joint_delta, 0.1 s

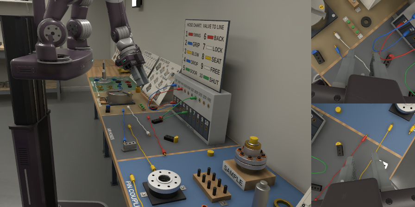R joints -19 20 16 133 69 -28 -21, 410 -169 298, 46 -30 -84, -54 -84 1, 30. L joints -20 7 33 124 104 -32 -31, 364 199 301, 28 44 -85, 84 -55 -1, 30. Torso joints 912. Base. Camera 432 -1209 550, 3 95 -31, 100 -2 4

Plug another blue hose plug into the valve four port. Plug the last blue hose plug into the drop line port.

R503501500498498501499500 L499503498498502499498500 B461529499
